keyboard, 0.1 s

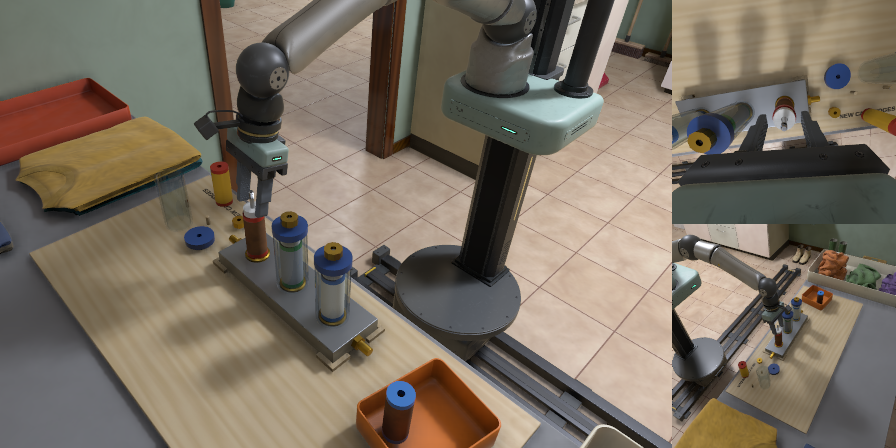R -134 528 715, -14 98 -11, -63 0 78, 47. Base. Camera 688, 1 63 78, 100 -1 0

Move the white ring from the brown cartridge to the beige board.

> a1 f1 s1
